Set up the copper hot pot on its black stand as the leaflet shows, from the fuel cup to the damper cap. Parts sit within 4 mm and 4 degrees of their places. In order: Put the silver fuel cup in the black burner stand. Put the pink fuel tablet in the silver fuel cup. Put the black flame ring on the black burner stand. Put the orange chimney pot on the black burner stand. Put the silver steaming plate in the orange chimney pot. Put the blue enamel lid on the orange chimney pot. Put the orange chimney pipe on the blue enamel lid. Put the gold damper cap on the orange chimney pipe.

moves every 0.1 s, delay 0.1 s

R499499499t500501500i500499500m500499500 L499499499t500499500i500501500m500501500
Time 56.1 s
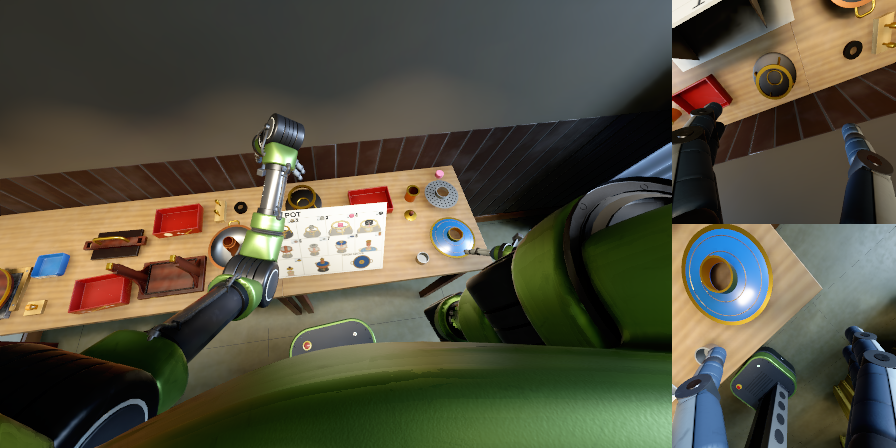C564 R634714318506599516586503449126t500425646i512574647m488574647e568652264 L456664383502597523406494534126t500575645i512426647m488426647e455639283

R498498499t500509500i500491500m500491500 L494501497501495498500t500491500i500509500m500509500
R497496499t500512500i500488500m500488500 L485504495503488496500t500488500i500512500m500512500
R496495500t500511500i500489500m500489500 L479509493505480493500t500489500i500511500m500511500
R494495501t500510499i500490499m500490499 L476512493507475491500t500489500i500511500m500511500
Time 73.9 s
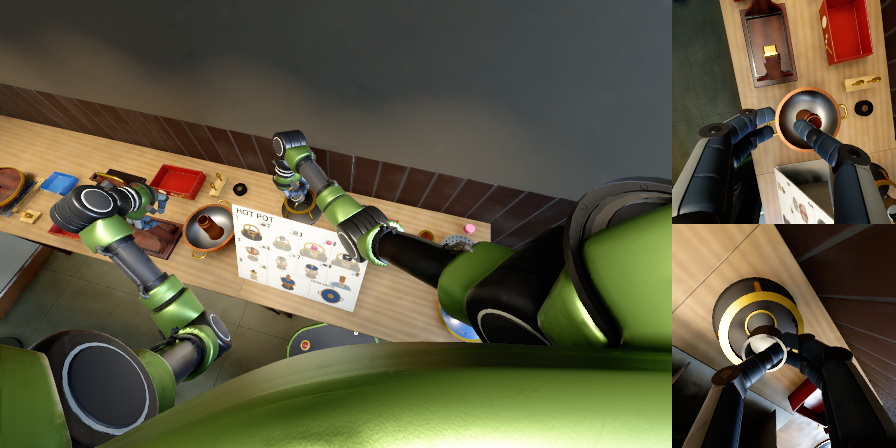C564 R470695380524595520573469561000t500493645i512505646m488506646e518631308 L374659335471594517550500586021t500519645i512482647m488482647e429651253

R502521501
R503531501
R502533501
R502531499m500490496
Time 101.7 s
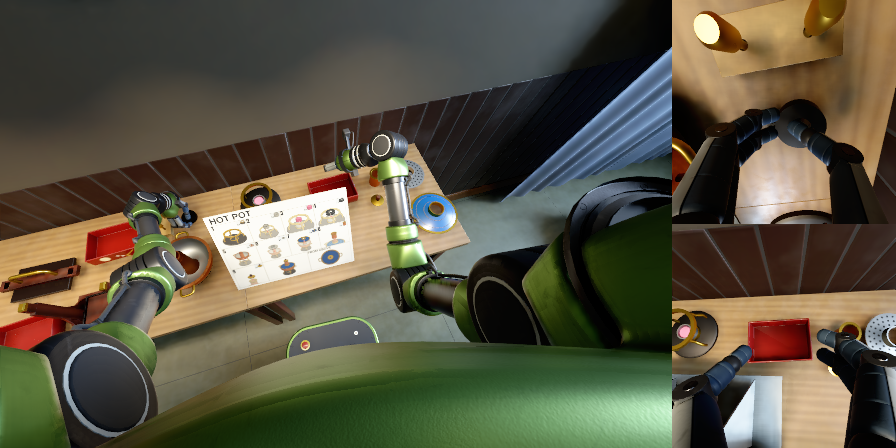C564 R507665386481582554594500533071t500455645i512544646m488544646e549651282 L357721363500600500497500600009t500513645i512487647m488487647e407630283

hold
L505490501500501500500
L511480504499503500500
L522472509497508501500
L533468513495513502500
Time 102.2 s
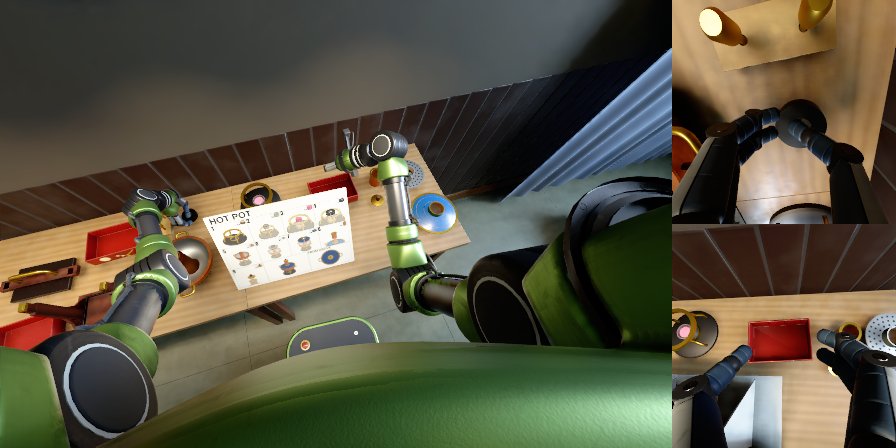C564 R507665386481582554594500533071t500455645i512544646m488544646e549651282 L359717364500600499500501600008t500513645i512487647m488487647e408632282

L543468517494518503500
L550466519493520503500
L553465518492521503500
L553463516492521503500
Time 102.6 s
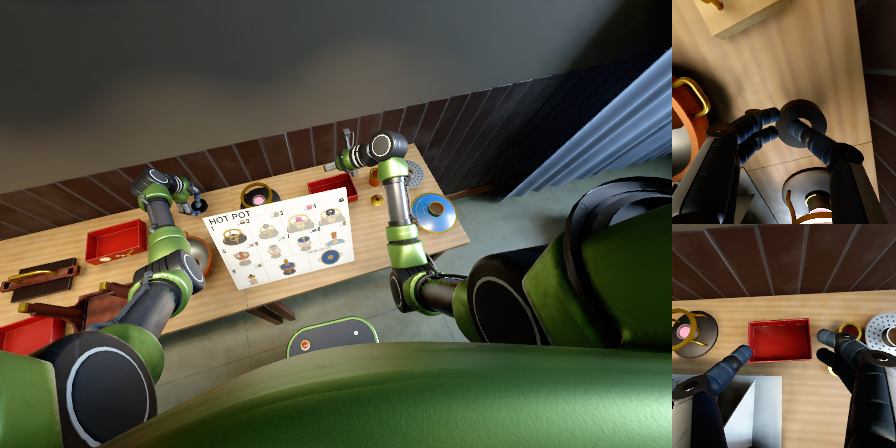C564 R507665386481582554594500533071t500455645i512544646m488544646e549651282 L373706370496600492520508598008t500513645i512487647m488487647e415634283

L552462514492522503500
L553463512492522503500
L556470512492521503500
L560479512492521503500
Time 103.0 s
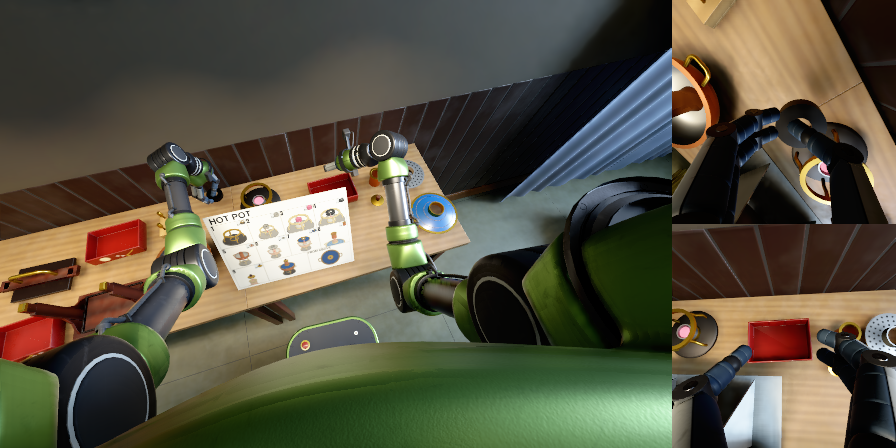C564 R507665386481582554594500533071t500455645i512544646m488544646e549651282 L391694375489598485544519588008t500513645i512487647m488487647e422634287

L560490511493520503500
L558499511493519503500
L552506509494517502500
L545510508495515502500
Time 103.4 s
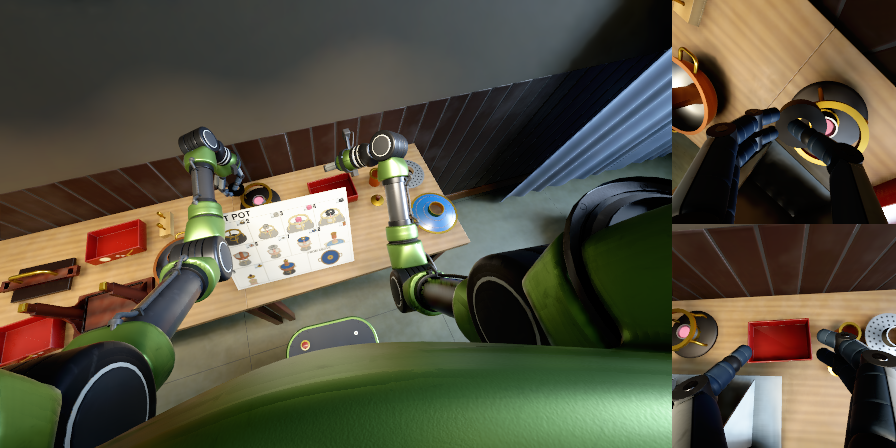C564 R507665386481582554594500533071t500455645i512544646m488544646e548651282 L411691379480596480562528573008t500513645i512487647m488487647e430632292

L535514505496511501500
L526515504497508501500
L515511502
hold
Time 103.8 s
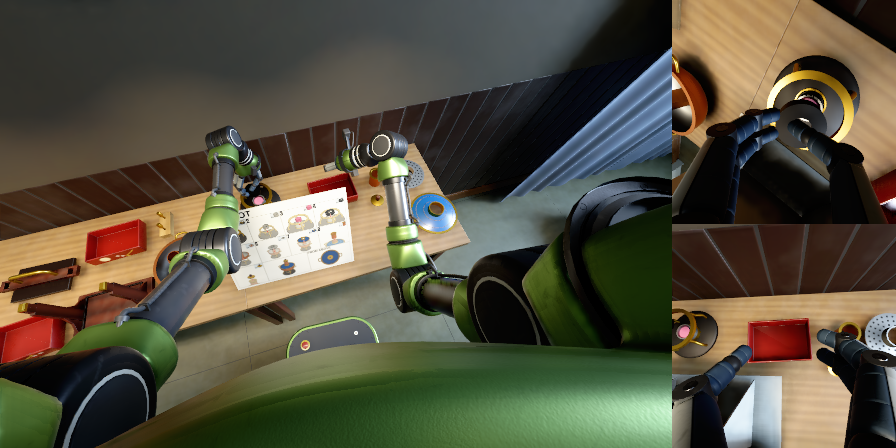C564 R507665385481582554594500533071t500455645i512544646m488544646e548651282 L423696381476594478571533563008t500513645i512487647m488487647e436629296

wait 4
L499499499
hold
L499499499
hold
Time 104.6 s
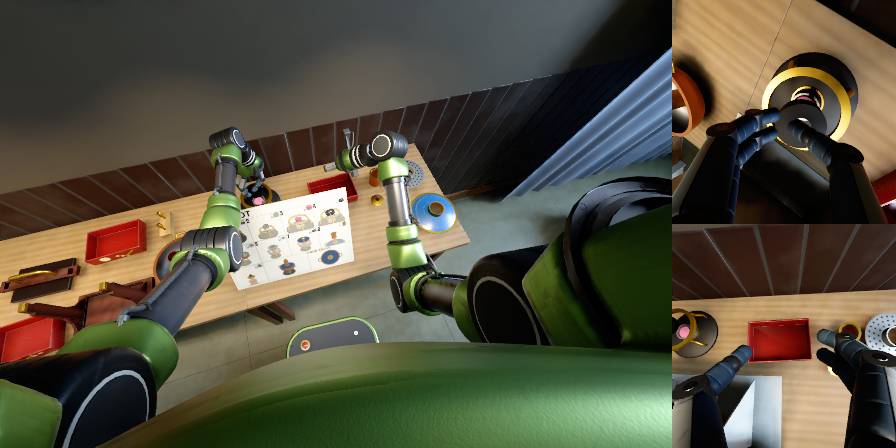C564 R507665385481582554594500533071t500455645i512544646m488544646e548651282 L424696381476594478571533562008t500513645i512487647m488487647e436629297

hold
L499507498
L499514498
L498521498
L498522498
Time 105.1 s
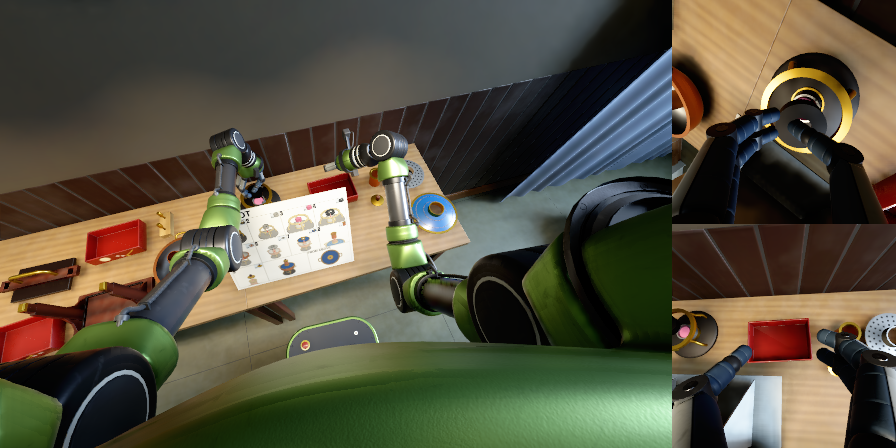C564 R507665385481582554594500533071t500455645i512544646m488544646e548651282 L423699381476594478571533562008t500513645i512487647m488487647e436628297

L499521498t500492497i500509496m500509496
L500518498
L500514499
L500510499
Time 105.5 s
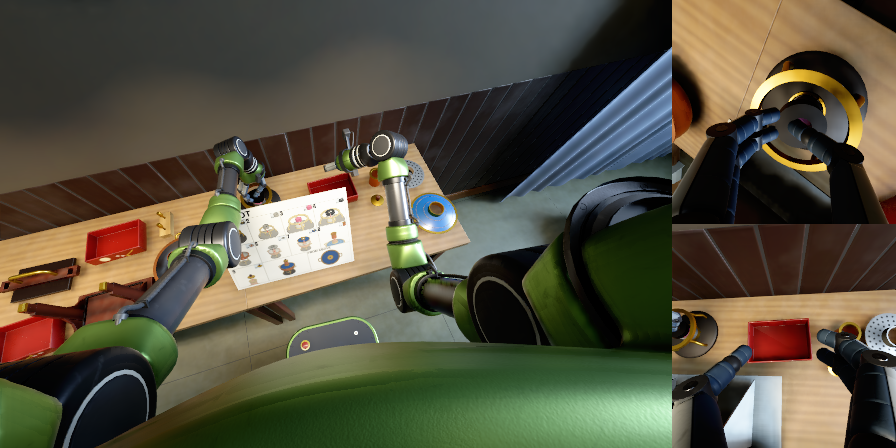C564 R507665385481582554594500533071t500455645i512544646m488544646e548651282 L423705381476594478571533562008t500513645i512487646m488487647e436627299

L500508499
L500507498
L500506498
L499505497
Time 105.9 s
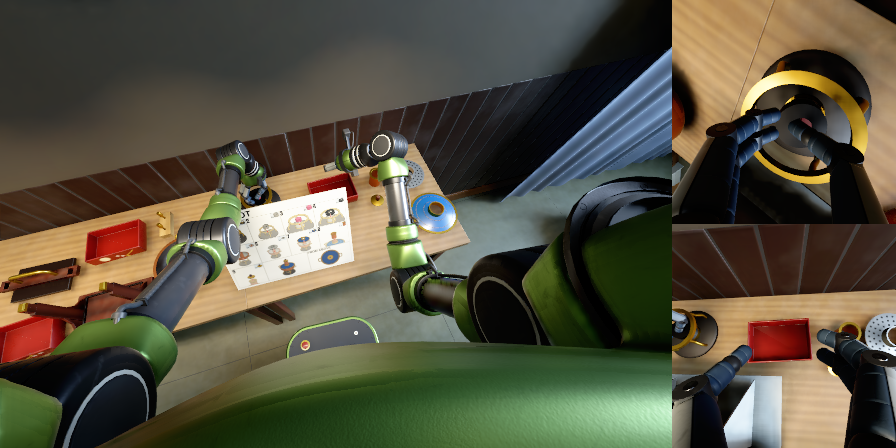C564 R507665385481582554594500533071t500455645i512544646m488544646e548651282 L423709381476594478571533562008t500513645i512488646m488488646e435625300

hold
hold
hold
hold
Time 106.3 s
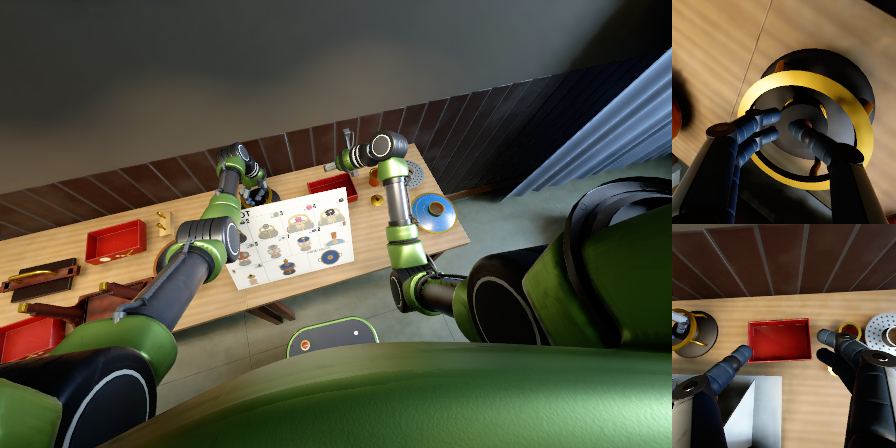C564 R507665385481582554594500533071t500455645i512544646m488544646e548651282 L422711381476595478571533562008t500513645i512488646m488488646e435625300

Lt500496499i500504499m500504499
Lt500501500i500501500m500501500
Lt500502500i500499500m500499500
Lt500503500i500497500m500497500
hold
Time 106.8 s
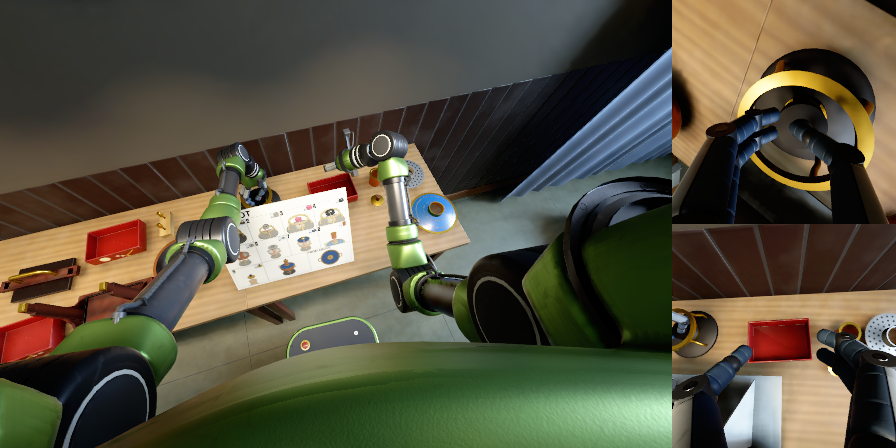C564 R507665386481582554594500533071t500455645i512544646m488544646e548651282 L422711381476595478571533562010t500514645i512487647m488487647e435625300

hold
Li500498500
hold
L500498499t500502500m500498500
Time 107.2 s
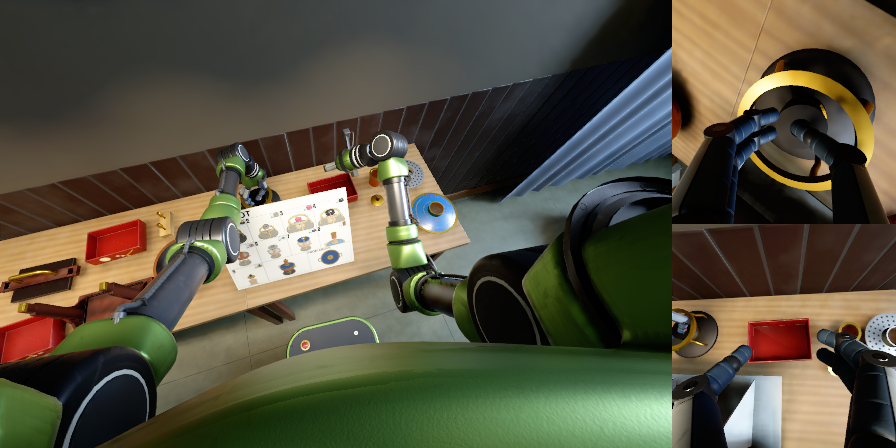C564 R507665386481582554594500533071t500455645i512544646m488544646e548651282 L422711381476595478571533562013t500515645i512486646m488486646e435625300

L500495499
L500488499i500497500
L500479498i500498500
L500472498
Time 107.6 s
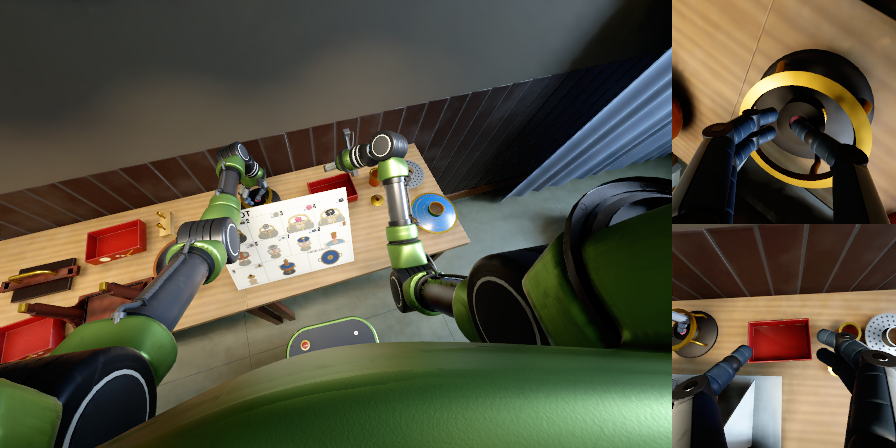C564 R507665385481582554594500533071t500455645i512544646m488544646e548651282 L422711381476595478571533562015t500517645i512485646m488484646e435626300

L500468498
L500472498
L500483498
hold
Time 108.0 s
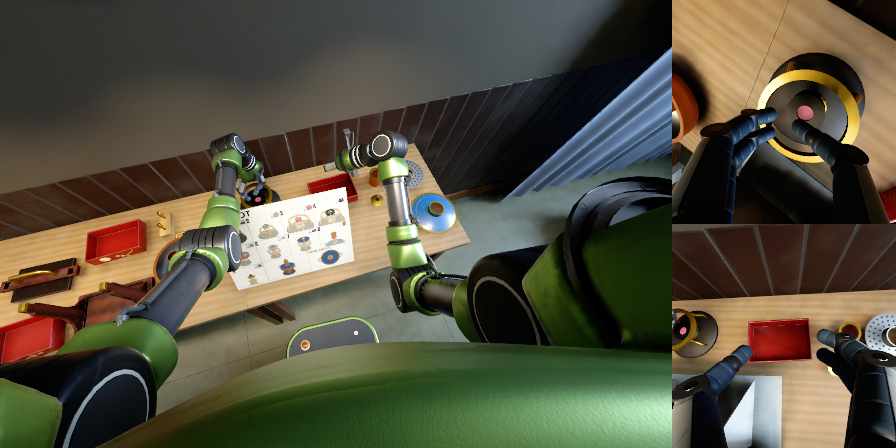C564 R507665385481582554594500533071t500455645i512544646m488544646e548651282 L422700381476595478571532562017t500517645i512484646m488484646e436629297

hold
hold
L492492495501499501500t500509500i500491500m500491500
L483484490503497502500t500518500i500483500m500482500
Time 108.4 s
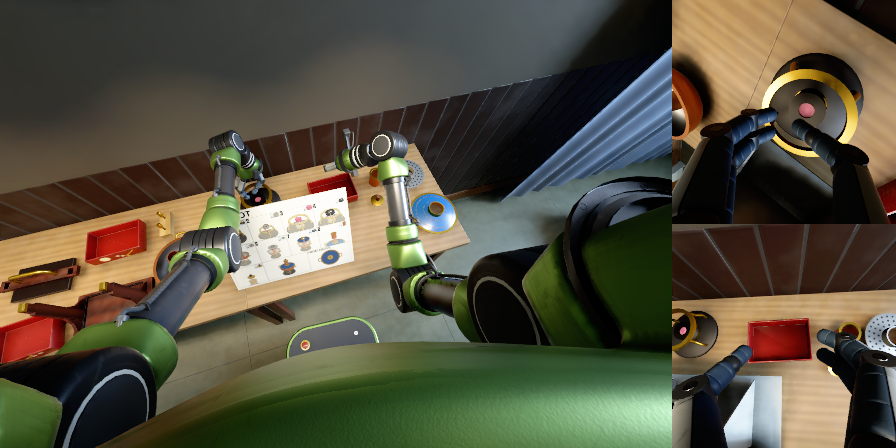C564 R507665385481582554594500533071t500455645i512544646m488544646e548651282 L422699381476595478571533562017t500517645i512484646m488484646e436629296

L470480483506495503500t500522500i500478500m500477500
L460480477508493504500t500517500i500483500m500483500
L453482471510492505500
L449483467511491505500
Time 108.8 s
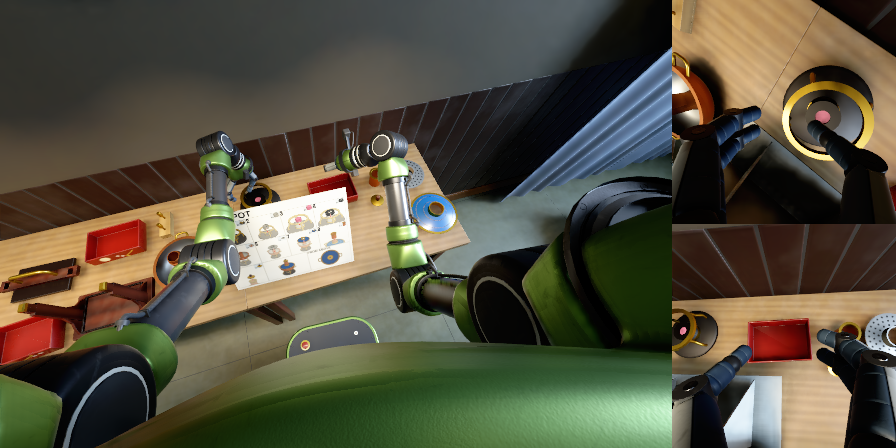C564 R507665385481582554594500533071t500455645i512544646m488544646e548651282 L414693376474595482567531568056t500537645i512465646m488464647e434635289

L449485464511491506500
L450485462511491507500
L453486459511491507500
L455487456512491508500
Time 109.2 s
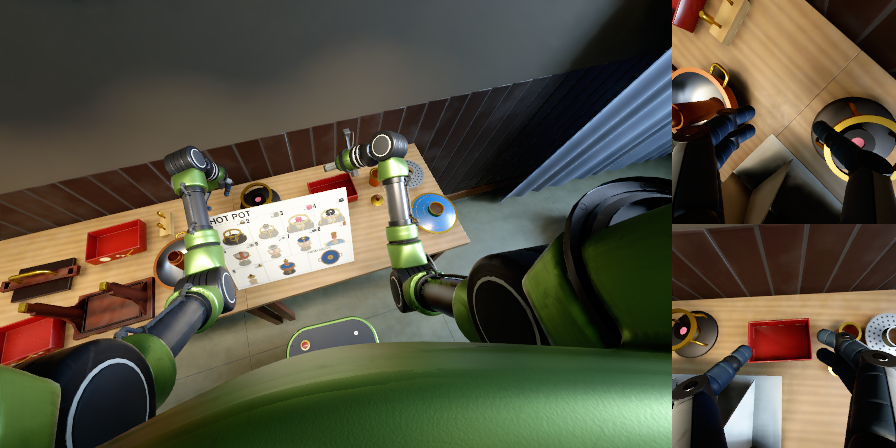C564 R507665386481582554594500533071t500455645i512544646m488544646e549651282 L396688365469595492557525578063t500541645i512461646m488461647e431643275

L459488453512492508500
L462489449513492509500
L469491445513492509500
L475494442513491509500
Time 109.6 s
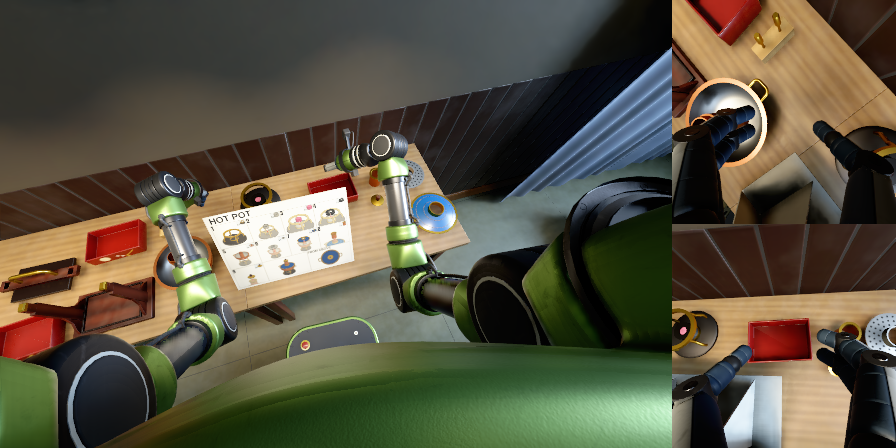C564 R507665386481582554594500533071t500455645i512544646m488544646e549651282 L381684350461592503547517586064t500541645i512461646m488461647e432650258

L484496443513492508500
L490498445512493508500
L494502450511494507500
L496505456510494507500
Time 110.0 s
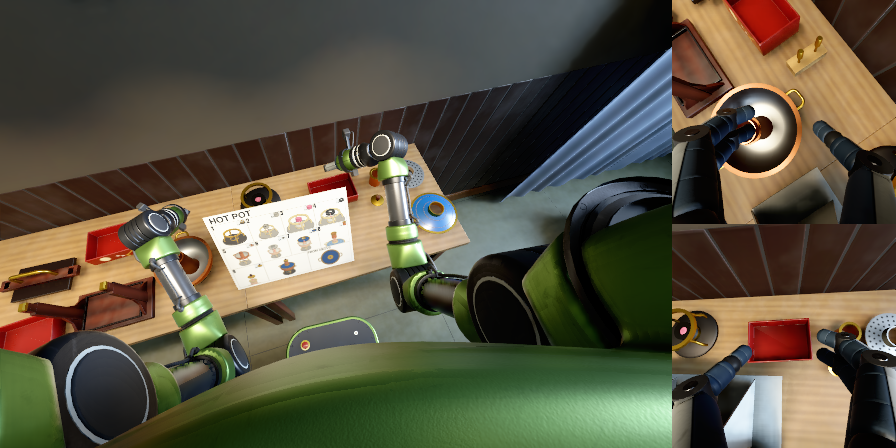C564 R507665386481582554594500533071t500455645i512544646m488544646e549651282 L374682331452587513538507592064t500541645i512461646m488461647e442654239

L497511467
L498514476504497503500
L498511487
L500507494
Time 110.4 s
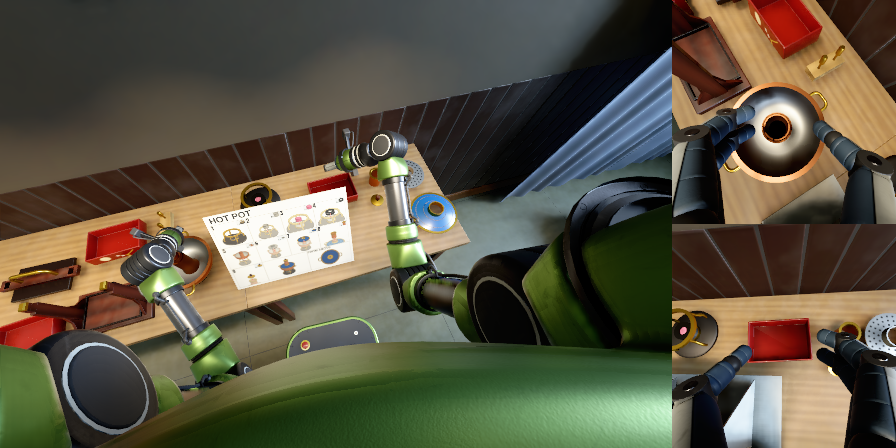C564 R507665386481582554594500533071t500455645i512544646m488544646e548651283 L372685319446582518532500595064t500541645i512461646m488461647e451654227

hold
hold
hold
hold
hold
